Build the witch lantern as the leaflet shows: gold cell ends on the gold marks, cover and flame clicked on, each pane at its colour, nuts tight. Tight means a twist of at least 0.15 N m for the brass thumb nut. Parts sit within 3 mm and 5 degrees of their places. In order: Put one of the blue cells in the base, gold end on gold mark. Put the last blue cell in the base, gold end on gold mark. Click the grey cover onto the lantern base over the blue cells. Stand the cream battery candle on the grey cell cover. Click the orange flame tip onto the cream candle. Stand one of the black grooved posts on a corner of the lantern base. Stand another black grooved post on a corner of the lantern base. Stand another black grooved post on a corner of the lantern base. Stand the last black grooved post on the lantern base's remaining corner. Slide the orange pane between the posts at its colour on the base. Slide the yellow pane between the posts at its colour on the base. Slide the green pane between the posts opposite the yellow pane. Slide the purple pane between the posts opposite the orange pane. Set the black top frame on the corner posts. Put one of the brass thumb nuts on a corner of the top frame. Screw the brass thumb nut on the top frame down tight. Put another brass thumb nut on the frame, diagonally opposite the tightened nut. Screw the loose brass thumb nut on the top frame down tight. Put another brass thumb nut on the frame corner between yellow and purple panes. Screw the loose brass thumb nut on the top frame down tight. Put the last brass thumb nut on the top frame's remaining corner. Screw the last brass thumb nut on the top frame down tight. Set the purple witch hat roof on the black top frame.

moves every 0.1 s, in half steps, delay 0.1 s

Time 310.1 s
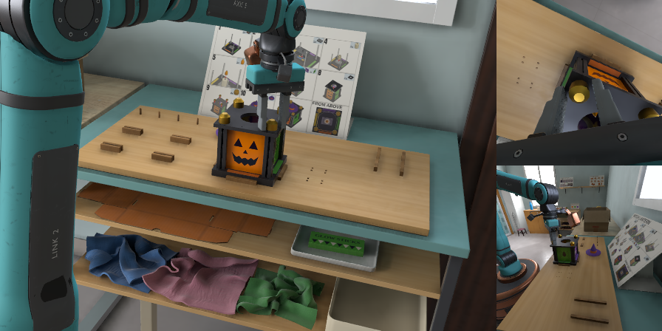C526 R517615529502600500410501456034

R499498499499354501500
R499498499499354501500
R499498499499354501500
R499498499497352500500
R499498499497352500500
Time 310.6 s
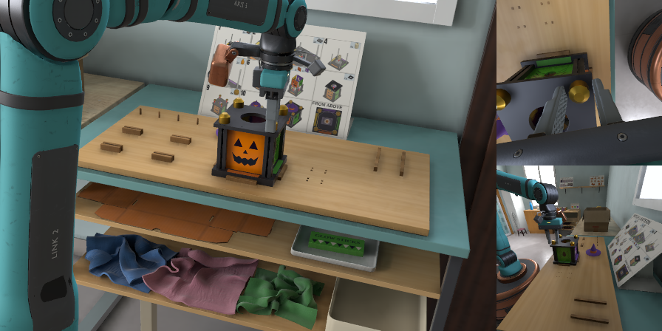C526 R517615529501600500491500400034

R499496499497358500500
R499496499497394500500
hold
R499498499500476500500
hold
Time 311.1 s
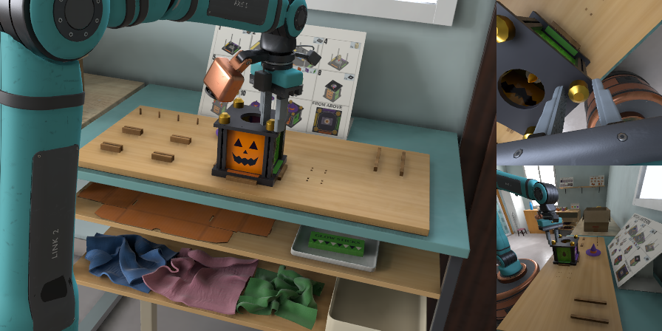C526 R517615529501600500563499422034

hold
hold
hold
R499498499500502500466
hold
hold
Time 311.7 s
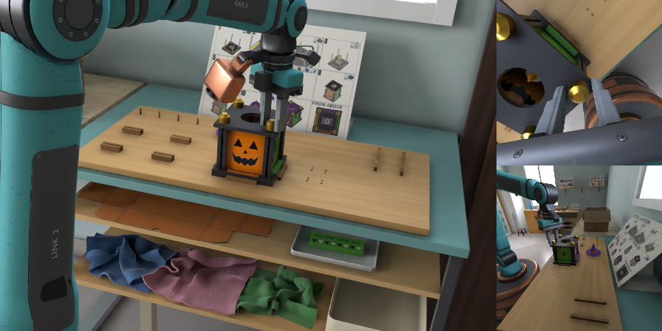C526 R517615529501600500563499423025

hold
R499498499500520500500
R499498499501562499500
R499498499501606499500
R499498499501634499500
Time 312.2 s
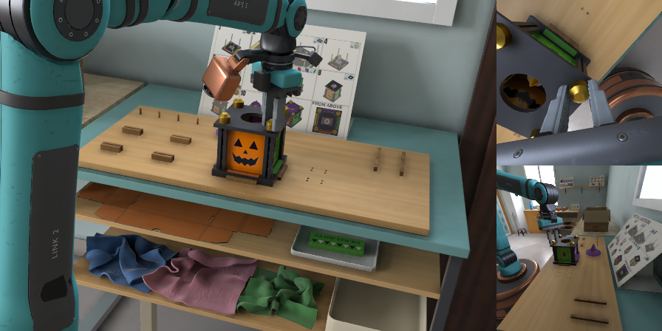C526 R517615529501600500549499413024

R499498499503644500500
R499498499503646500500
R499498499503646500500
R499498499504646498500
R499498499503646497500
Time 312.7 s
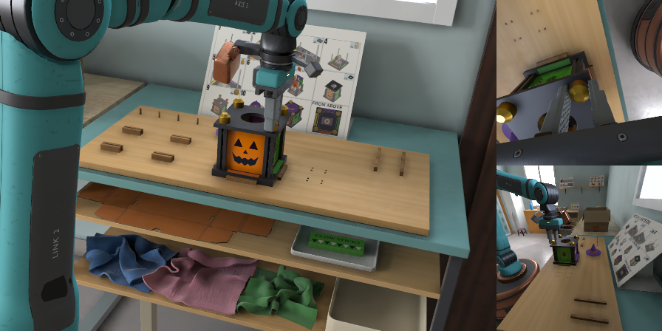C526 R517615529500600499453499412024

R499498499503646497500
R499498499503648497500
R499498499503648497500
R499498499503648497500
R499498499503646497500
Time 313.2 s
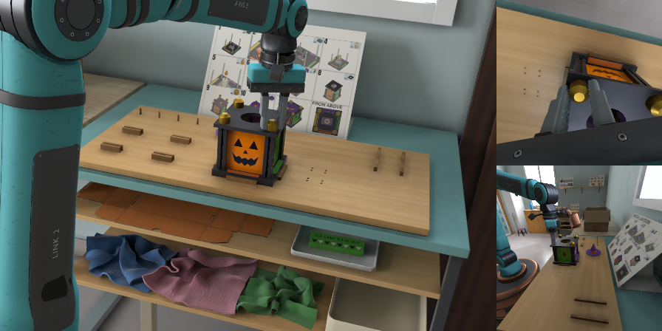C526 R517615529500600499400500495024

R499498499503646497500
R499498499501646499500
R499498499501648499500
R500498497501648499500
R500498497501648499500
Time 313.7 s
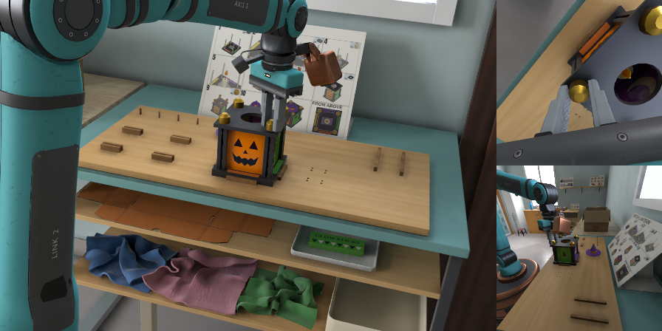C526 R517615529500600500444500583024

R499498499501646499500
R499498499500646500500
R499498499500646500500
R499498499501648499500
R499498499501648499500
